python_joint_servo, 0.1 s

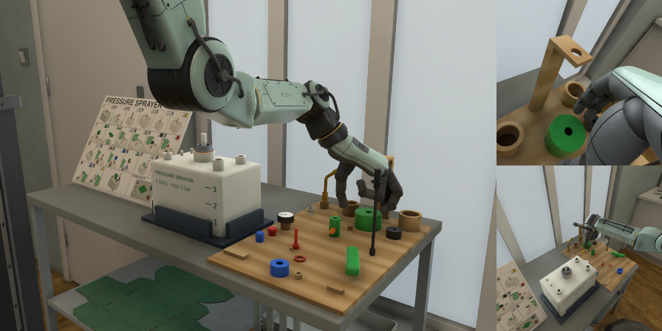R joints -58 21 65 -34 -67 82, 487 466 70, 3 17 -99, 98 -21 -1, 69, tips 19 12 149, 31 100 150, 8 100 150, -13 49 80. Torso joints 813. Base. Camera 301 -458 385, -7 97 -24, 100 7 -1
arm.servo_j([-1.007, 0.359, 1.129, -0.597, -1.164, 1.431])
arm.gripper.move(0.069)
arm.move_thumb(0.019, 0.012, 0.149)
arm.move_index(0.031, 0.100, 0.150)
arm.move_middle(0.008, 0.100, 0.150)
arm.move_ring(-0.013, 0.049, 0.080)
torso.move(0.813)
base.move(0.000, 0.000, 0.000)

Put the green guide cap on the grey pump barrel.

arm.servo_j([-1.010, 0.359, 1.127, -0.602, -1.159, 1.437])
arm.move_middle(0.008, 0.099, 0.150)
